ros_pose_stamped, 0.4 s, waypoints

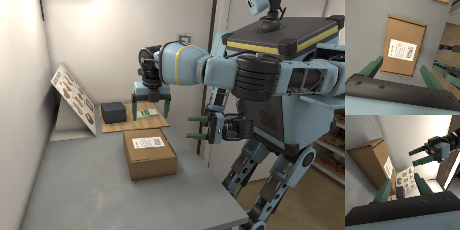R 385 -7 942, 93 -36 0, 1 2 100, 60. L 533 -38 996, -2 -17 -98, -99 12 0, 100. Base. Camera 770 657 1301, -39 -84 -38, -91 40 5
right_pose: {position: {x: 0.3854, y: -0.0073, z: 0.9419}, orientation: {x: 0.580, y: 0.406, z: 0.392, w: 0.587}}
right_gripper: {position: 0.0603}
left_pose: {position: {x: 0.5329, y: -0.0377, z: 0.9963}, orientation: {x: 0.663, y: -0.744, z: 0.058, w: 0.066}}
left_gripper: {position: 0.1000}
base: {forward: 0.0000, left: 0.0000, turn_left: 0.000}

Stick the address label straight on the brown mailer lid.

finished: true
